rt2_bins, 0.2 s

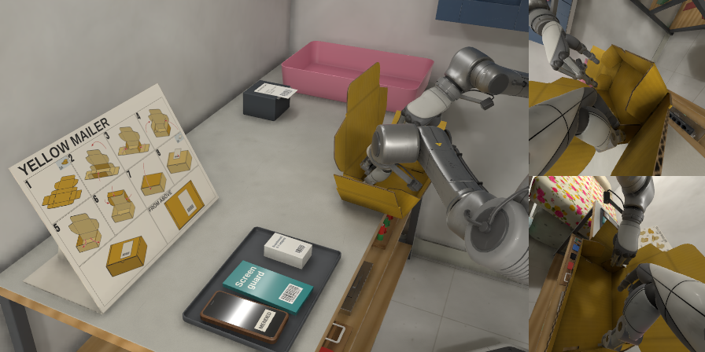R 469 -117 880, 28 -9 -96, 46 89 5, 57, tips 11 1 134, 16 101 136, 7 47 80, -11 44 71. L 522 46 833, 50 -2 -87, 4 100 0, 0, tips 17 -42 134, 18 -54 135, 7 -49 68, -11 -47 60. Base. Camera 210 1111 1512, 40 -75 -52, -88 -48 2

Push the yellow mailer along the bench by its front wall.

0 94 120 132 146 135 118 104 128 127 128 128 128 128 128 128 128 128 128 128 128 128 128 128 128 128 255 128 128 128 128 128 128 128 128 128 128 128 128 128 128 128
